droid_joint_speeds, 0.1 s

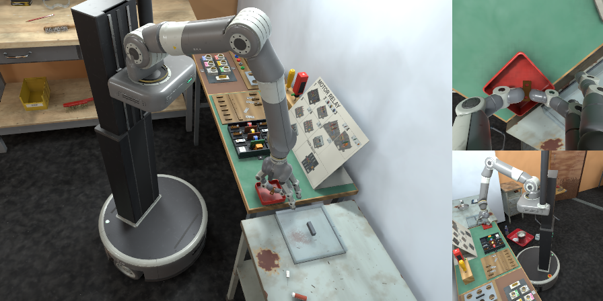R joints 5 60 11 104 -50 17 44, 590 39 34, 10 -1 -99, 99 -7 11, 7, tips 0 -18 158, 30 95 176, 0 13 160, -30 95 176. Torso joints 922. Base. Camera 702 -803 1081, -26 65 -72, 89 45 9

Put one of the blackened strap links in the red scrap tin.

[-0.02, 0.13, -0.03, -0.11, 0.00, -0.03, 0.01, 1.00, 0.000, 0.000, 0.000, 0.000, 0.000, 0.000, 0.000, 0.000, 0.000, 0.000, 0.000, 0.000, 0.000, 0.000, 0.000, 0.00]
